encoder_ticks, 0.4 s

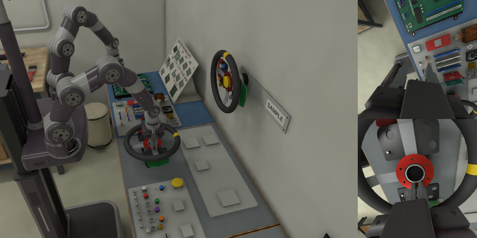R joints -9 27 29 95 0 29 -83, 443 -129 966, 0 0 -100, 100 3 0, 7. L joints 37 14 16 113 0 36 23, 333 393 1063, 1 0 -100, 87 -50 1, 46. Torso joints 785. Base. Camera 247 -1178 1951, 23 76 -61, 96 -28 2
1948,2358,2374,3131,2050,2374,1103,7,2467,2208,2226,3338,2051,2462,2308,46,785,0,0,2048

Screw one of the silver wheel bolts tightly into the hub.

1948,2358,2374,3128,2048,2376,1751,0,2467,2209,2226,3338,2051,2462,2308,46,785,0,0,2048
